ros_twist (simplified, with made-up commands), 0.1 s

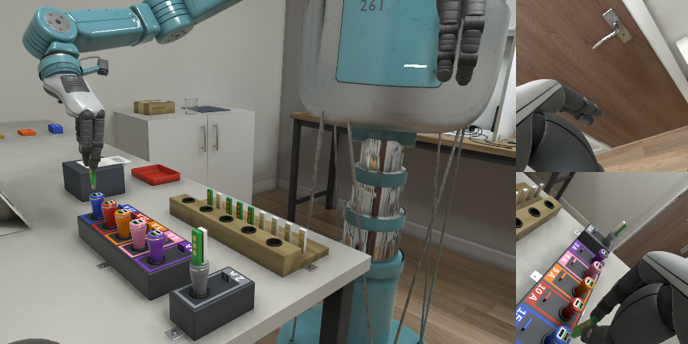R 481 -416 143, 0 1 -100, 45 89 1, 1, tips 16 35 124, 16 58 125, 7 45 63. L 464 92 310, 0 0 -100, -100 0 0, 96, tips 15 12 123, 21 -106 124, 4 -106 125. Base. Camera 947 70 313, -89 -36 -28, -39 92 4

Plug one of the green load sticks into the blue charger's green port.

right_twist: {linear: {x: -0.001, y: 0.003, z: -0.017}, angular: {x: 0.00, y: 0.00, z: 0.00}}
right_gripper: {position: 0.001}
right_thumb: {thumb_x: 0.000, thumb_y: 0.000, thumb_z: 0.000}
right_index: {index_x: 0.000, index_y: 0.000, index_z: 0.000}
right_middle: {middle_x: 0.000, middle_y: 0.000, middle_z: 0.000}
left_twist: {linear: {x: 0.000, y: 0.000, z: 0.000}, angular: {x: 0.00, y: 0.00, z: 0.00}}
left_gripper: {position: 0.096}
left_thumb: {thumb_x: 0.000, thumb_y: 0.000, thumb_z: 0.000}
left_index: {index_x: 0.000, index_y: 0.000, index_z: 0.000}
left_middle: {middle_x: 0.000, middle_y: 0.000, middle_z: 0.000}
cmd_vel: {linear: {x: 0.000, y: 0.000}, angular: {z: 0.00}}
